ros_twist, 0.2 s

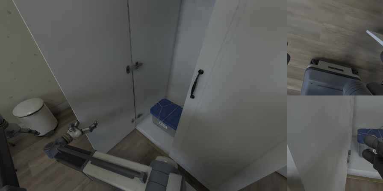R 638 -196 570, 22 -97 -11, -97 -22 1, 79, tips 0 -49 146, 12 48 146, -12 47 147. L 699 134 633, 0 0 -100, 24 -97 0, 126, tips 0 75 145, 12 -74 147, -12 -74 147. Camera 19 -62 1245, 52 -55 -65, -73 -68 0

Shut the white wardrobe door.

right_twist: {linear: {x: 0.000, y: -0.005, z: 0.000}, angular: {x: 0.00, y: 0.00, z: 0.00}}
right_gripper: {position: 0.079}
right_thumb: {thumb_x: 0.000, thumb_y: 0.000, thumb_z: 0.000}
right_index: {index_x: 0.000, index_y: 0.000, index_z: 0.000}
right_middle: {middle_x: 0.000, middle_y: 0.000, middle_z: 0.000}
left_twist: {linear: {x: 0.000, y: 0.000, z: 0.000}, angular: {x: 0.00, y: 0.00, z: 0.00}}
left_gripper: {position: 0.126}
left_thumb: {thumb_x: 0.000, thumb_y: 0.000, thumb_z: 0.000}
left_index: {index_x: 0.000, index_y: 0.000, index_z: 0.000}
left_middle: {middle_x: 0.000, middle_y: 0.000, middle_z: 0.000}
